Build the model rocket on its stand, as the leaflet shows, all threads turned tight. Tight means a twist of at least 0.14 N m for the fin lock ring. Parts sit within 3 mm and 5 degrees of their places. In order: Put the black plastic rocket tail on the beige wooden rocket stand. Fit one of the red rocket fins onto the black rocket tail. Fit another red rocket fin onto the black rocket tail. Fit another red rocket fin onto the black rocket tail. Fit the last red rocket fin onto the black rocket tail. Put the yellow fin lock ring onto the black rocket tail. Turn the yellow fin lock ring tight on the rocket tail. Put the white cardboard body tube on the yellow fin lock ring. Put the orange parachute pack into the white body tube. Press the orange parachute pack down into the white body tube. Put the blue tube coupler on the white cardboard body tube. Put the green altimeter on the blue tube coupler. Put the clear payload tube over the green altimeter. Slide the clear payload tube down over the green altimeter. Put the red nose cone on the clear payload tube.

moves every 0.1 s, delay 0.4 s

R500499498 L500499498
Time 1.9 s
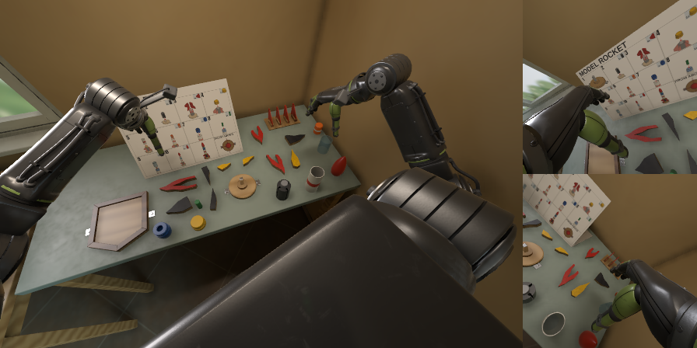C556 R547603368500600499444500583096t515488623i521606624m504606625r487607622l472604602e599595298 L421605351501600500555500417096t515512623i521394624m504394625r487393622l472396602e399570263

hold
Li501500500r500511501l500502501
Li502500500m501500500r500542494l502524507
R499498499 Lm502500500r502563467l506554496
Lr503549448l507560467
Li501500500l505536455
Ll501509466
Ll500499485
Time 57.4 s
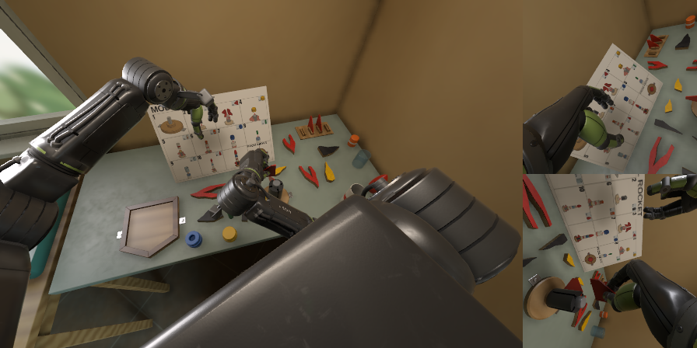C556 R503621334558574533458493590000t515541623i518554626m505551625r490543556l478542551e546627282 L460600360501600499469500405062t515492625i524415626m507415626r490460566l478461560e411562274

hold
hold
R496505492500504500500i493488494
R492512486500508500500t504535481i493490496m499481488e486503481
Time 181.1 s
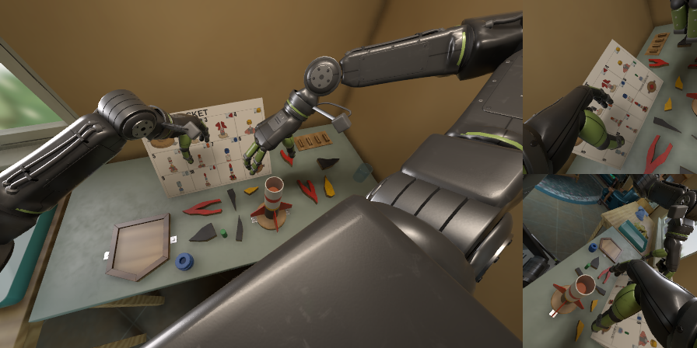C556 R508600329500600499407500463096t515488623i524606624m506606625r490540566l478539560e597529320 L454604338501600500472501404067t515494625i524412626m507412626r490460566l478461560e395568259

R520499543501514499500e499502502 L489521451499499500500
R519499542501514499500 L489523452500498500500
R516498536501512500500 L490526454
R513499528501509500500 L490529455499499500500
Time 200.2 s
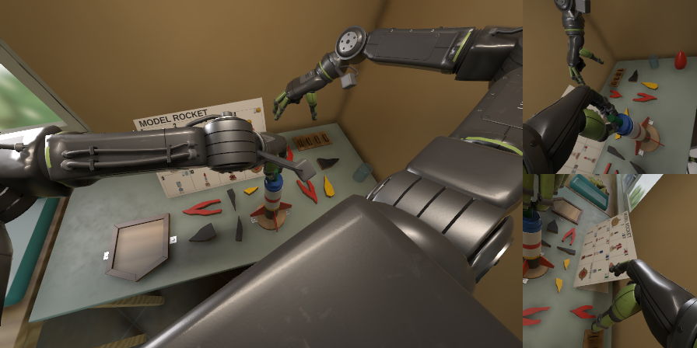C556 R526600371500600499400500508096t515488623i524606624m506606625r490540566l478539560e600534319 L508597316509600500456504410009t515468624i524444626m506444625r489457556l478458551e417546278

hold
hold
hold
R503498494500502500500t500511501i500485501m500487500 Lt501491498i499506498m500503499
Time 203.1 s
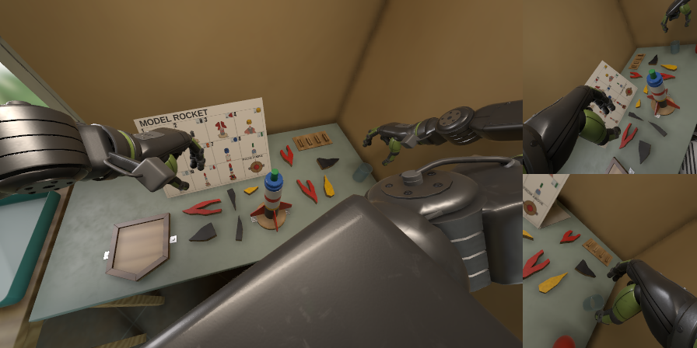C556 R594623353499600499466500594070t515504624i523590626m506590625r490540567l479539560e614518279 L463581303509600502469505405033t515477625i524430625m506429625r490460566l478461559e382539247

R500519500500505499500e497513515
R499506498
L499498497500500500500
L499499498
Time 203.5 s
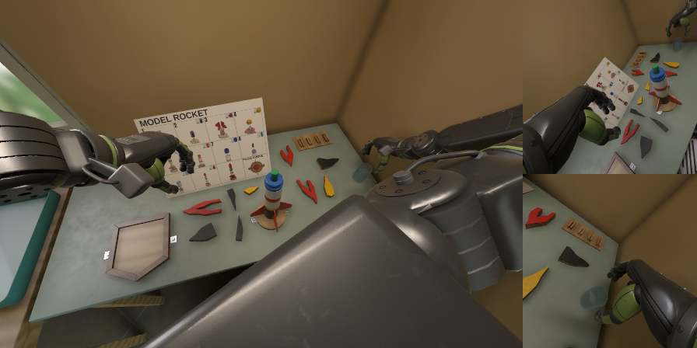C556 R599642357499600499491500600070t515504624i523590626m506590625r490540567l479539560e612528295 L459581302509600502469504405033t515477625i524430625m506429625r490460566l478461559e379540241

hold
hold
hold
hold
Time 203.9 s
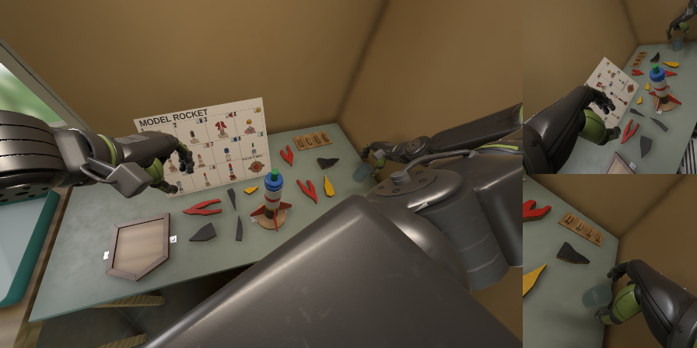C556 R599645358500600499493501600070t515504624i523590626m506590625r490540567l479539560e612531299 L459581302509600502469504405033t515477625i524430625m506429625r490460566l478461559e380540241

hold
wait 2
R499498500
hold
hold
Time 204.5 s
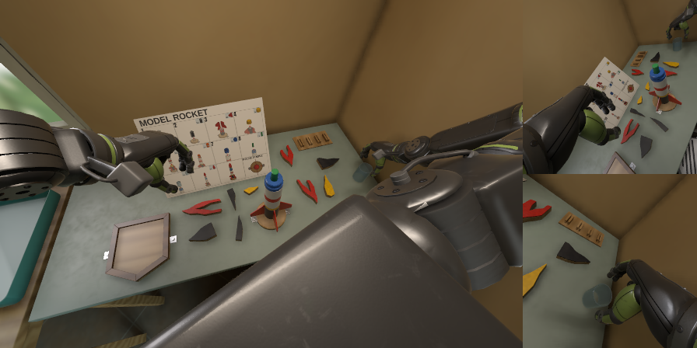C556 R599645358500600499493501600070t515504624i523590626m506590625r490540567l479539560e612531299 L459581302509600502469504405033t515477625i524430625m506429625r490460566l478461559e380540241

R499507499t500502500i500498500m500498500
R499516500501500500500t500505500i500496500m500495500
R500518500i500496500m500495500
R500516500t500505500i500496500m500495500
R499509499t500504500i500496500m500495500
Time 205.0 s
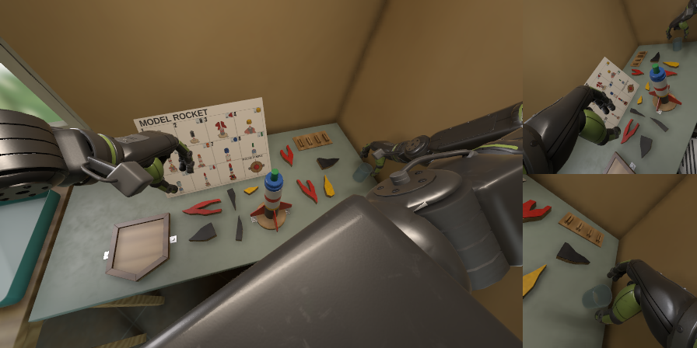C556 R599646358500600499493501600070t515504624i523590626m506590625r490540567l479539560e612530299 L459581302509600502469504405033t515477625i524430625m506429625r490460566l478461559e380540241

Rt500504500i501495500m500495500
Rt500504500i501495500m500495500
Rt500504500i500495500m500495500
Rt500504500i500495500m500495500
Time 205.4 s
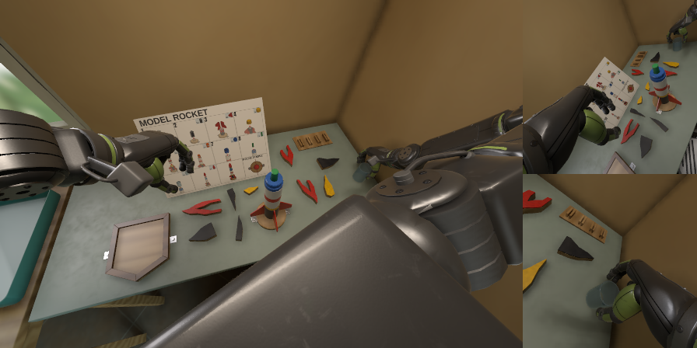C556 R599654358500600500493500600059t515510624i523585625m506584625r490540567l479539560e612537302 L459581302509600502469504405033t515477625i524430625m506429625r490460566l478461559e379540241

Rt500504500i500495500m500495500
Rt500499500i500495500m501500500
Ri500494500m500501500
Rt500507499i499497499m500497499r500500499
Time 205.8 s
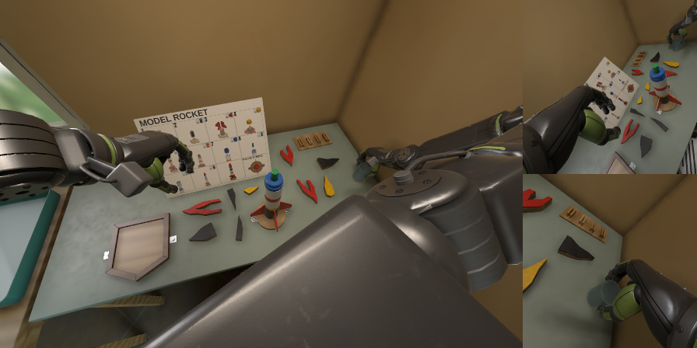C556 R599654358500600500493500600048t515515624i524578626m506577625r490540567l479539560e612538303 L459581302509600502469504405033t515477625i524430625m506429625r490460566l478461559e380540241

Rt501522496i499493498m499490497r500500497l500501498
Rt503534492i498487497m499485496l501500497
R500497499t503535490i498484496m500484495r500500497l501501497
R500487499i498482496m500482495r500500497l501501497
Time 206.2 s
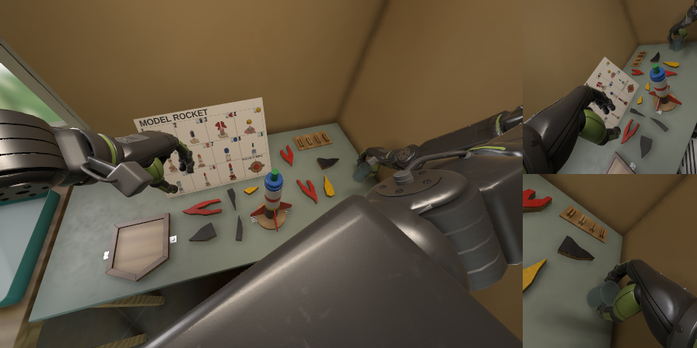C556 R599654358500600500493500600046t515513625i524573626m506576625r490540567l479539560e612538303 L459581302509600502469504405033t515477625i524430625m506429625r490460566l478461559e380540241

R499474499500499500500r500500497
R499463499500494500500r500500497l500500498
R497457499500488500500r500500497l500500498
R493455501500484500500
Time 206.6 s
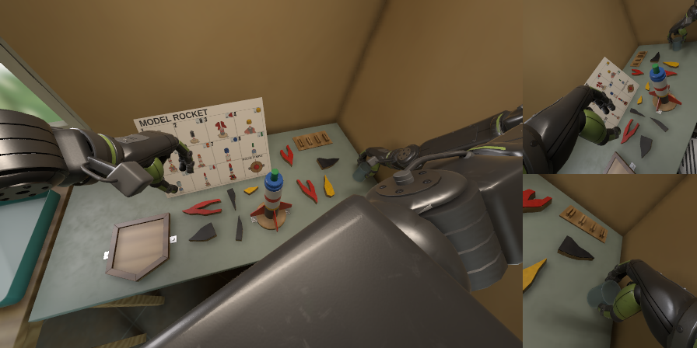C556 R599653358500600500493500600042t515518624i523574625m506575625r490540563l479540557e612537302 L459581302509600502469504405033t515477625i524430625m506429625r490460566l478461559e379540241

R489455503500482500500m500482494r500501497l500501498
R485456504500482500500e506494472
R481458504500482500500e503495481
R477459505500482500500m499482494r499501499l500501499
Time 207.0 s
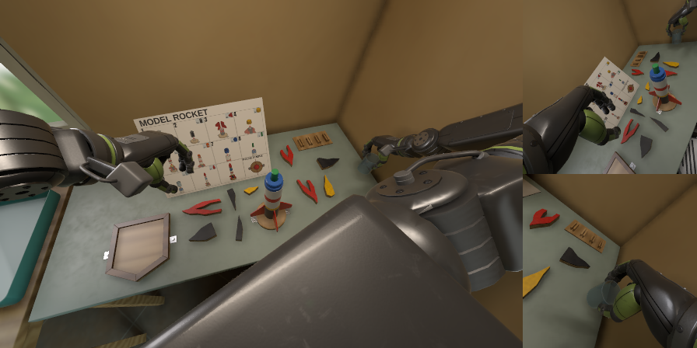C556 R598637358500600500481500598041t515517624i524574625m506575625r490540559l479540554e613528295 L459581302509600502469504405033t515477625i524430625m506429625r490460566l478461559e380540241

R474461506500482500500
R471463505500482500500
R469465504500482501500r500502499
R467467502500481501500
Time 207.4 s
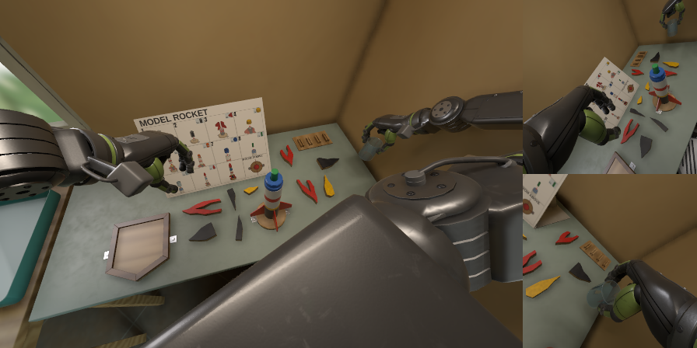C556 R591619361500600500455500589041t515517624i524574625m507575625r490541557l478541552e615523283 L459581302509600502469504405033t515477625i524430625m506429625r490460566l478461559e379540241

R465469501500481500500
R463471499499482500500
R461473497499482500500
R461476494500482500500e497503515
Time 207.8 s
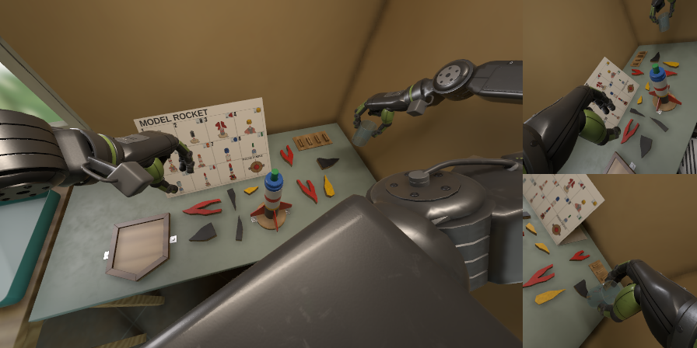C556 R579603363500600500432500573041t515517624i524574625m506575625r490543556l478542551e615523281 L459581302509600502469504405033t515477625i524430625m506429625r490460566l478461559e380540241

R460477492500482501500
R460479489500482501500
R460481486500482500500
R460483482500482500500
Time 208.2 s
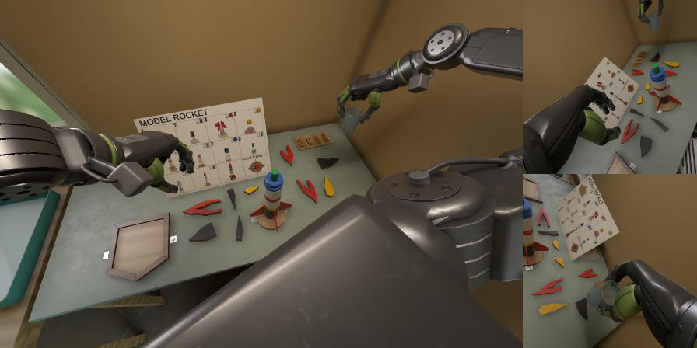C556 R563591363501600500414501551041t515517624i524574625m506575625r490543556l478542551e615525286 L459581302509600502469504405033t515477625i524430625m506429625r490460566l478461559e380540241

R460485480500482500500
R461488476500482501500
R463490473500482501500
R465492471500482500500
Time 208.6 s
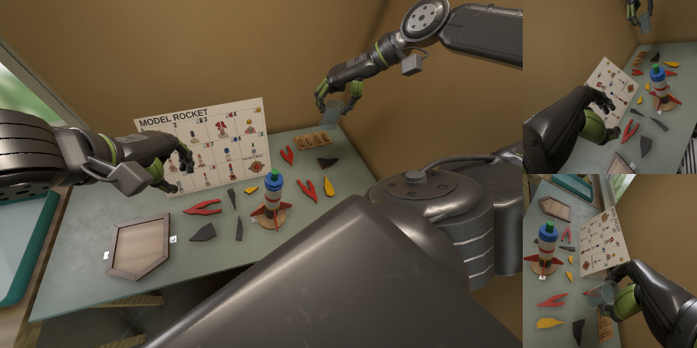C556 R545583358501600500403501526041t515517624i524574625m506575625r490543556l478542551e614528293 L459581302509600502469504405033t515477625i524430625m506429625r490460566l478461559e380540241

R466494468500482500500
R469497465500482500500
R471499463500482500500
R473502462499482500500
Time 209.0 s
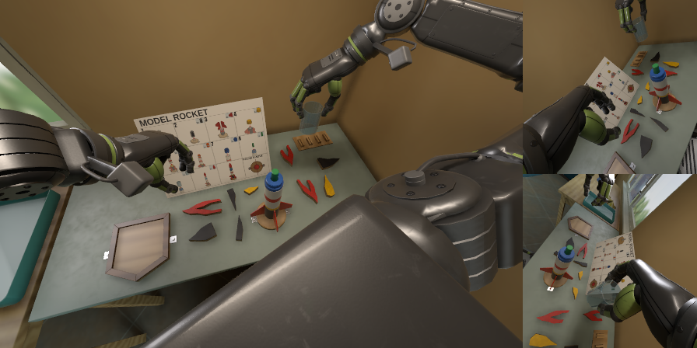C556 R529578348501600500400501498041t515517624i524574625m506575625r490543556l478542551e611535303 L459581302509600502469504405033t515477625i524430625m506429625r490460566l478461559e380540241

R476506461499482500500
R480511461500482501500
R484515464500484501500
R490518474500488500500
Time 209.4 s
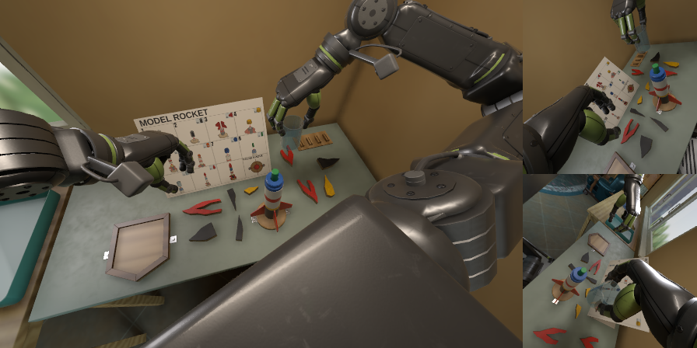C556 R516578333501600501404501471041t515517624i524574625m506575625r490543556l478542551e606547314 L459581302509600502469504405033t515477625i524430625m506429625r490460566l478461559e380540241

R496519487500493500500
R499513495499497500500
R500504499500499500500
R500499499
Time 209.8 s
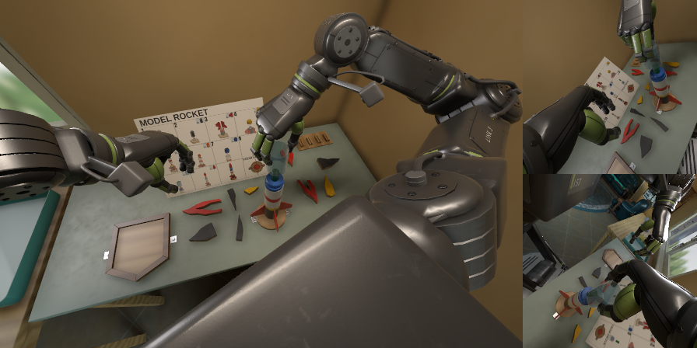C556 R508583318500600501415501448041t515517624i524574625m506575625r490543556l478542551e598557323 L460581302509600502469504405033t515477625i524430625m506429625r490460566l478461559e380540241

Rt501534490
hold
hold
hold
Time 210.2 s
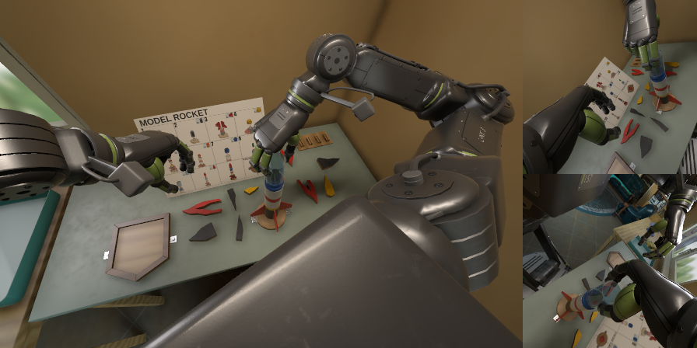C556 R508588316500600501417501444041t515517624i524574625m506575625r490543556l478542551e597560324 L460581302509600502469504405033t515477625i524430625m506429625r490460566l478461559e380540241

R500500498499500501500
R501501498498500502500
R501502498
R501503498
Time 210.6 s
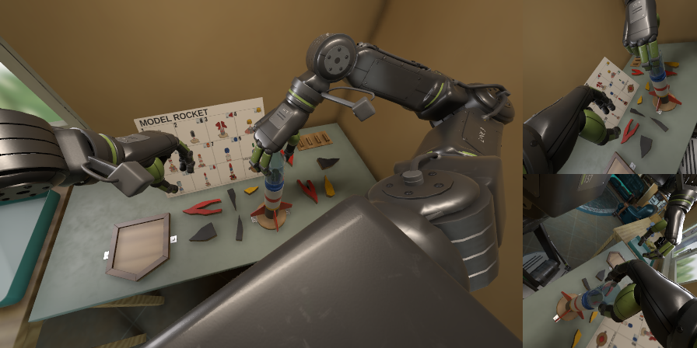C556 R508588316500600501417501444041t514517624i524573625m506575625r490543556l478542551e597560324 L460581302509600502469504405033t515477625i524430625m506429625r490460566l478461559e380540241

R500503498
R500503499t504534490m500481493
R500505499
R500508499
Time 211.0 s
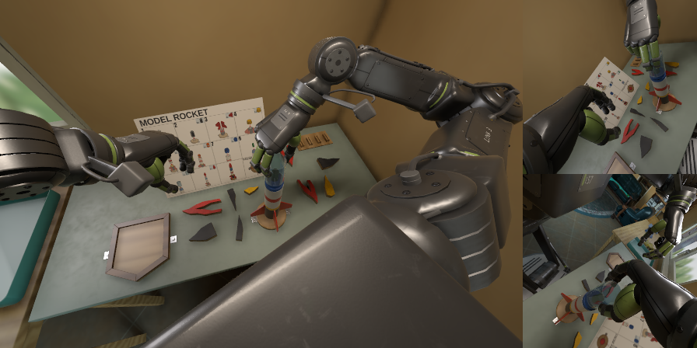C556 R508589316499600499417498444041t514518624i524573625m506575625r490543556l478542551e598558322 L460581302509600502469504405033t515477625i524430625m506429625r490460566l478461559e380540241

R500510499
R500511499
R499510498502500497500
R497508497503500494500
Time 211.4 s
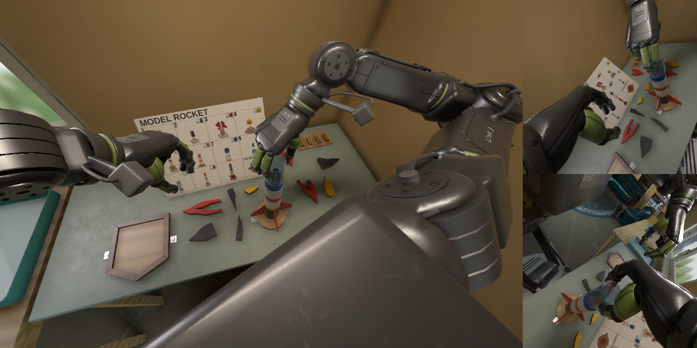C556 R508590316498600499417498444041t514517624i524573625m506575625r490543556l478542551e599558322 L459581302509600502469504405033t515477625i524430625m506429625r490460566l478461559e380540242

R497508498m499483495
R500507499500499499500
R505507501496499506500
R508506503492500511500
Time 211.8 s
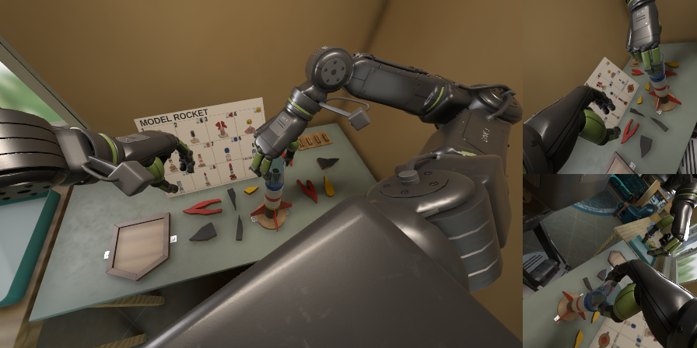C556 R508592316501600502417502444041t515517624i524573625m506574625r490543556l478542551e598559323 L459581302509600502469504405033t515477625i524430625m506429625r490460566l478461559e380540242

R506505503494500508500
R502505501498500504500
R499506497504500500500
R498506494508500499500
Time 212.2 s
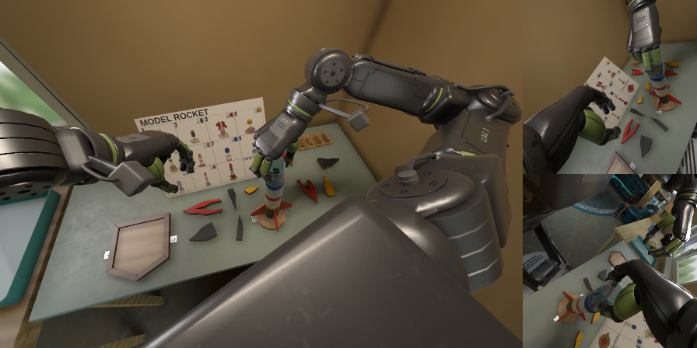C556 R508593316498600499417498444041t515517624i523573625m505574625r490543556l478542551e598560323 L460581302509600502469504405033t515477625i524430625m506429625r490460566l478461559e380540242

R498505495506500499500
R499505498501500499500
R498505503494500496500
R497505506489500492500
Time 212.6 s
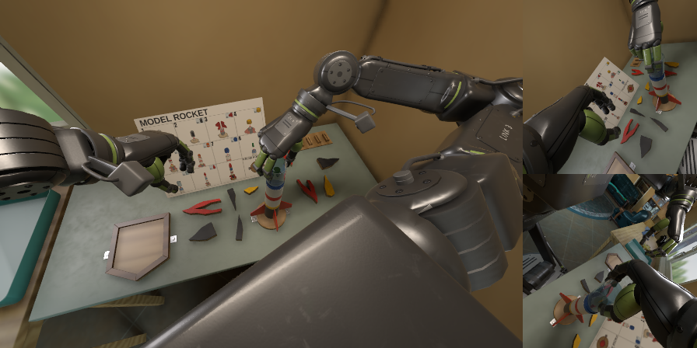C556 R509593316494600501417495444041t515517624i523573625m505575625r490543556l478542551e603554319 L459581302509600502469504405033t515477625i524430625m506429625r490460566l478461559e380540242

R497505505491500494500
hold
R501505498502500501500
R503505495505500503500
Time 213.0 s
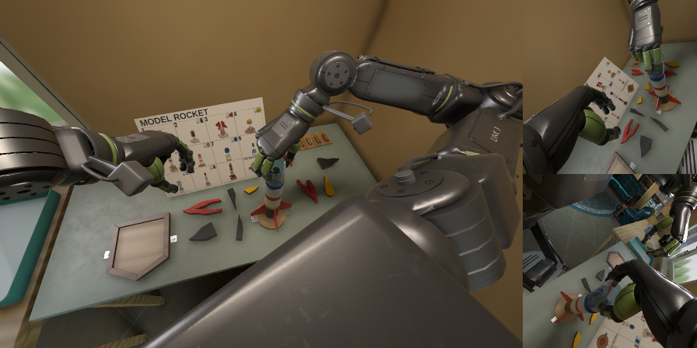C556 R508593316498600499417498444041t515517624i523573625m505575625r490543556l478542551e600557321 L459581302509600502469504405033t515477625i524430625m506429625r490460566l478461559e380540242

R503505496504500503500
hold
hold
hold
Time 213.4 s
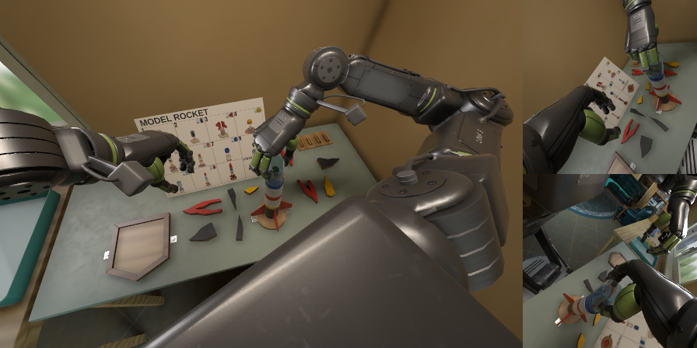C556 R508593316500600497417498444041t515517624i523573625m505574625r490543556l478542551e597561323 L459581302509600502469504405033t515477625i524430625m506429625r490460566l478461559e380540242

R500505499
hold
hold
hold
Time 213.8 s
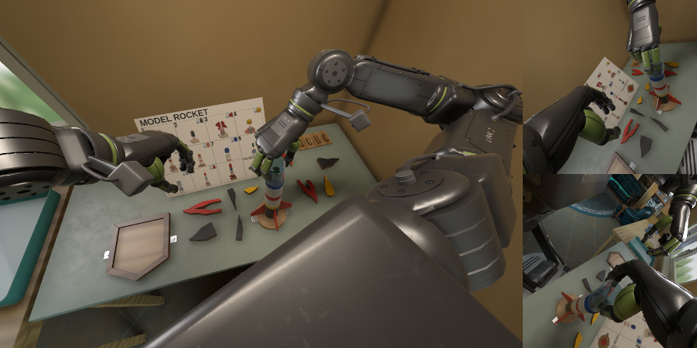C556 R508593316498600500417498444041t515517624i523573625m505574625r490543556l478542551e599559321 L459581302509600502469504405033t515477625i524430625m506429625r490460566l478461559e380540242

R499507498501500496500
R497509497503500494500
R497510498503500495500
R500510499500499499500
R505509501495499506500
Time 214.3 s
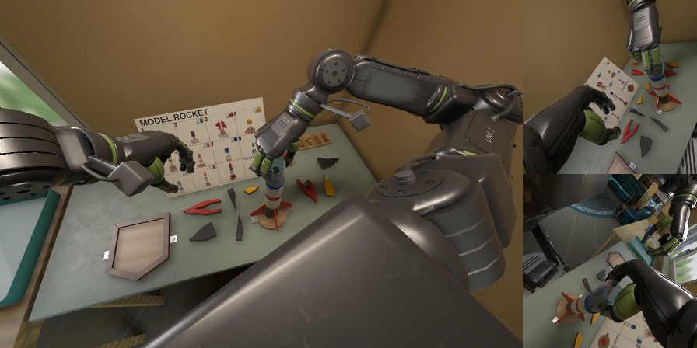C556 R508593316498600500417499444041t515517624i523573625m505574625r490543556l478542551e599559322 L459581302509600502469504405033t515477625i524430625m506429625r490460566l478461559e380540242

R508508504492500510500
R507507504494500508500
R502507501498500503500
R499508497504500500500
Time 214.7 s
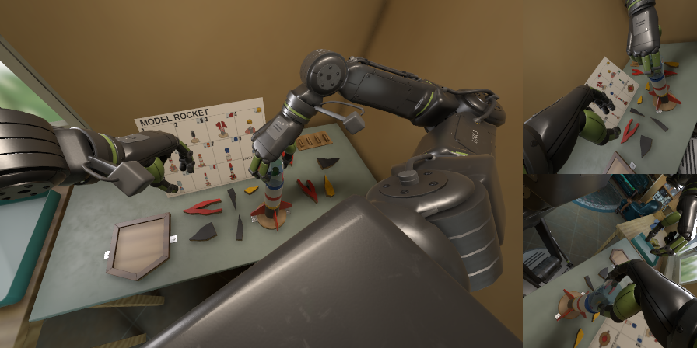C556 R507594316502600502418502443042t515517624i523573625m505574625r490543556l478542551e596563325 L460581302509600502469504405033t515477625i524430625m506429625r490460566l478461559e380540242

R498508495508500499500
R499508496506500499500
R500507499501500499500
R499507504493500496500
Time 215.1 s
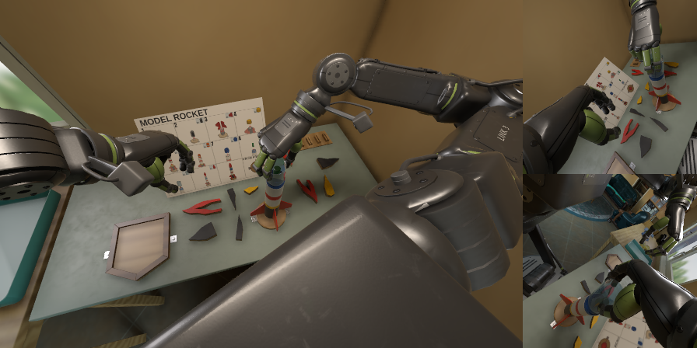C556 R508594317493600498417493444042t516517624i523574625m505575625r490543556l478542551e602555319 L459581302509600502469504405033t515477625i524430625m506429625r490460566l478461559e380540242

R496506507488500492500
R497506505491500494500
hold
R501507498502500501500
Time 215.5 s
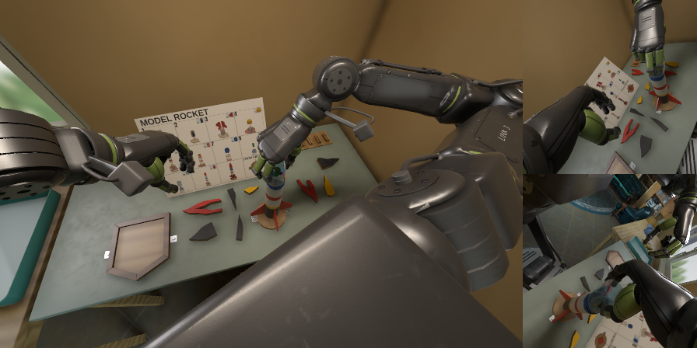C556 R508594316495600504417498444042t515517624i523573625m505575625r490543556l478542551e602554319 L459581302509600502469504405033t515477625i524430625m506429625r490460566l478461559e380540242

R503507496505500503500
R503507497504500503500
hold
hold
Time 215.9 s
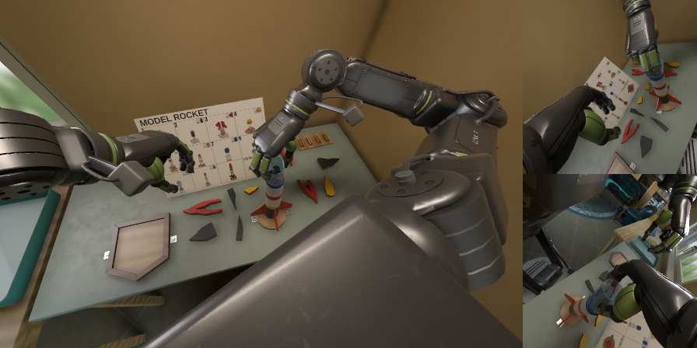C556 R508594317501600494417498444042t516517624i524574625m505575625r490543556l478542551e597563324 L459581302509600502469504405033t515477625i524430625m506429625r490460566l478461559e380540242

hold
hold
hold
R499508499501500497500
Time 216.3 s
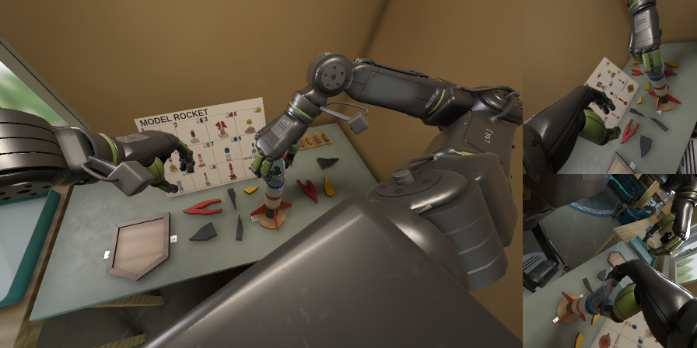C556 R508594316498600500417498444042t516517624i523573625m505575625r490543556l478542551e599559322 L459581302509600502469504405033t515477625i524430625m506429625r490460566l478461559e380540242

R497509498503500494500
R497510498503500495500
R500510500500499499500
R500499500500500500500
hold
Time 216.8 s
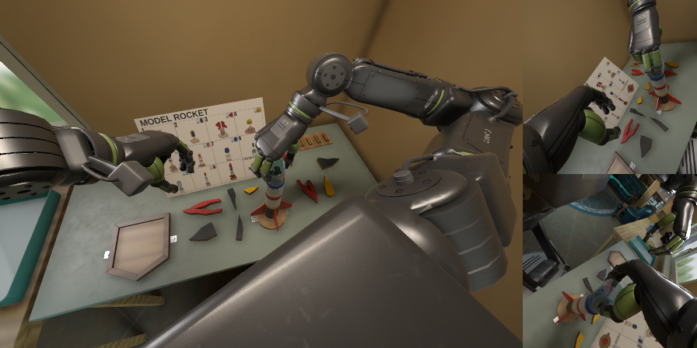C556 R508594316500600501417500444042t516517624i523573625m505575625r490543556l478542551e598561322 L459581302509600502469504405033t515477625i524430625m506429625r490460566l478461559e380540242

hold
hold
hold
R501502500497500501500
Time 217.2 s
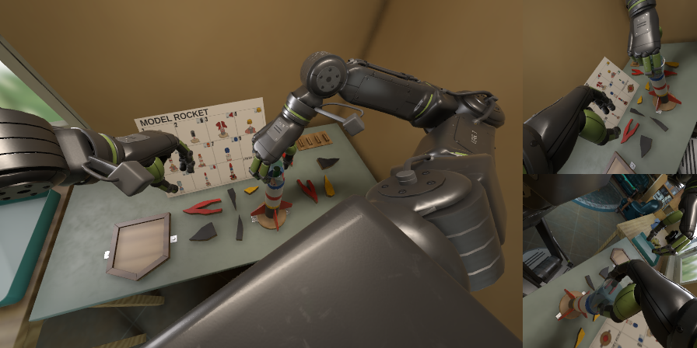C556 R507594316504600504417505444042t516517624i523573625m505574625r490543556l478542551e596563325 L459581302509600502469504405033t515477625i524430625m506429625r490460566l478461559e380540242

R502501500495500502500
R502501500494500503500
R502501500493500503500
R502501500492499503500
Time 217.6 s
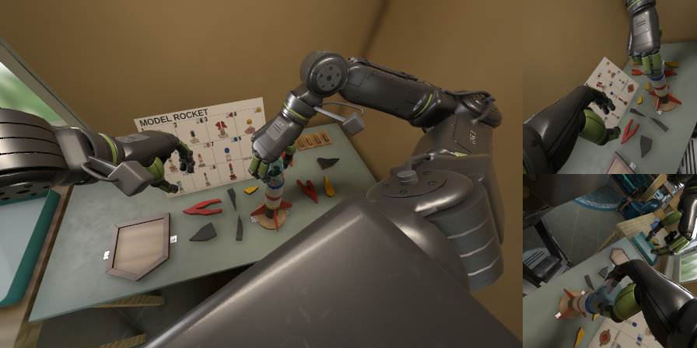C556 R507594315504600504417505444042t516517624i523573625m505574625r490543556l478542551e595563324 L459581302509600502469504405033t515477625i524430625m506429625r490460566l478461559e380540242

R502502501491499504500
R502502501491500504500
R502503500492500504500
R502504500493500503500
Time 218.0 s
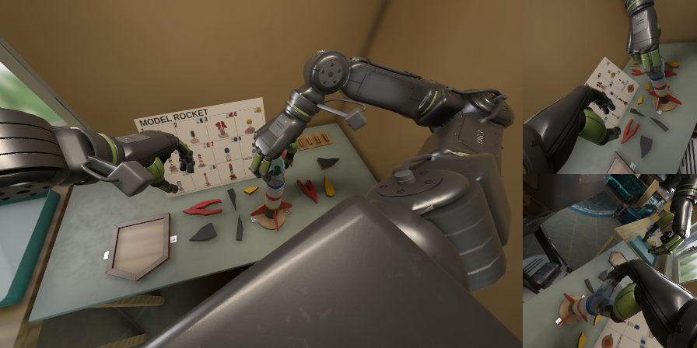C556 R508594316500600496417498445042t516517624i523574625m505575625r490543556l478542551e598562322 L459581302509600502469504405033t515477625i524430625m506429625r490460566l478461559e380540242

R501504500494500503500
R500504500496500502500
hold
hold
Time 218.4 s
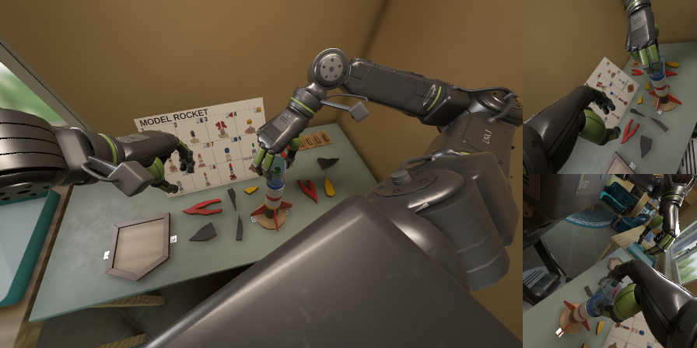C556 R508593316495599484417487445042t516517624i523574626m505575625r490543556l478542551e600560321 L459581302509600502469504405033t515477625i524430625m506429625r490460566l478461559e380540242

hold
hold
hold
hold
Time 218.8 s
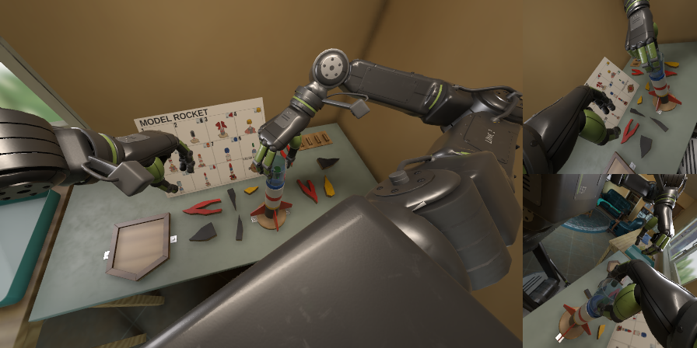C556 R509593317493598480417483446042t516517624i523574626m505575625r490543556l478542551e600559320 L459581302509600502469504405033t515477625i524430625m506429625r490460566l478461559e380540242

hold
hold
hold
hold
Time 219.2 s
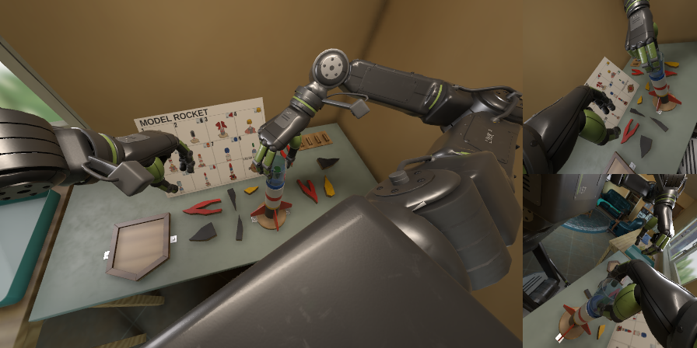C556 R509593317493598480417483446042t517517624i523574626m505575625r490543556l478542551e600559320 L459581302509600502469504405033t515477625i524430625m506429625r490460566l478461559e380540242

R500502498
R501499499
R500497499
R500497499
R499497499497500501500
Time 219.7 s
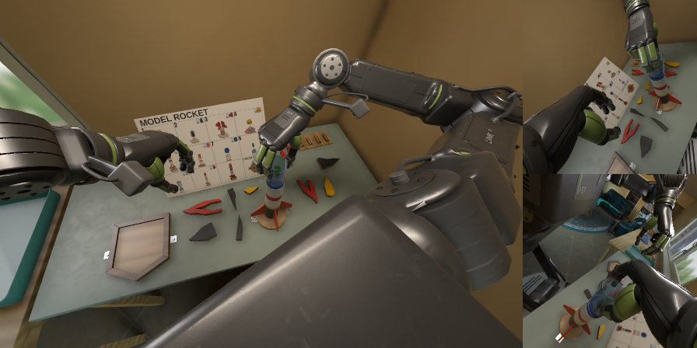C556 R509593317494598480417483446042t517517624i523574626m505575625r490543556l478542551e600559320 L459581302509600502469504405033t515477625i524430625m506429625r490460566l478461559e380540242

R499497499495500501500
R499496499493500501500
R500496499493500501500
R500496499494500501500
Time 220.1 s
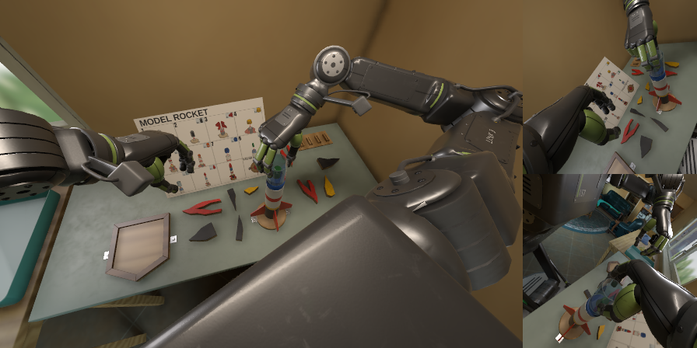C556 R509592317493597479418483446042t516517624i523574626m505575625r490543556l478542551e600559320 L459581302509600502469504405033t515477625i524430625m506429625r490460566l478461559e380540241

R499497498496500501500
hold
R499498498499500500500
hold
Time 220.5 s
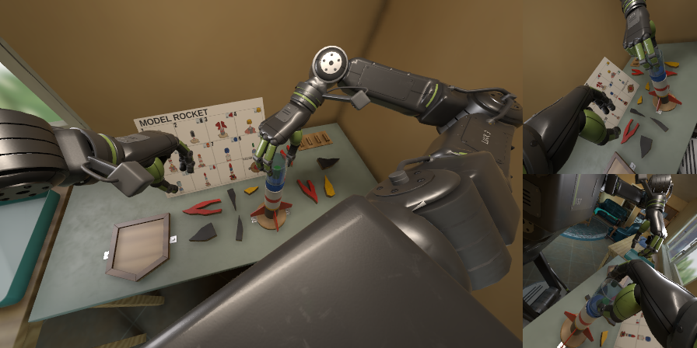C556 R509591317492595470418477448042t516517624i523574626m505575625r490543556l478542551e600561320 L459581302509600502469504405033t515477625i524430625m506429625r490460566l478461559e380540241

R500498499
hold
hold
hold
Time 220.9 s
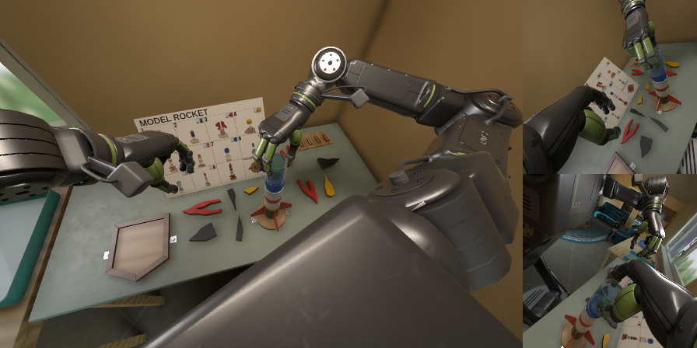C556 R509590316492594467418475449042t516517624i523574626m505575625r490543556l478542551e599561320 L459581302509600502469504405033t515477625i524430625m506429625r490460566l478461559e380540241

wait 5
R500497498501500500500
R500495498503500500500
R501495500503500499500
R501497501503500499500
hold
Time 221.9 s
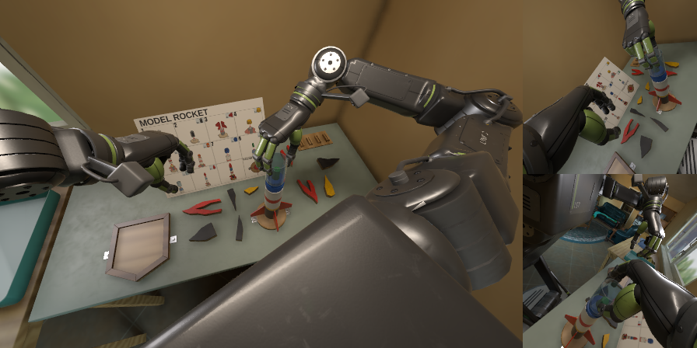C556 R509590317492594467418475449042t516517624i523574626m505575625r490543556l478542551e599561320 L459581302509600502469504405033t515477625i524430625m506429625r490460566l478461559e380540241

R500498499
R500498499
hold
hold
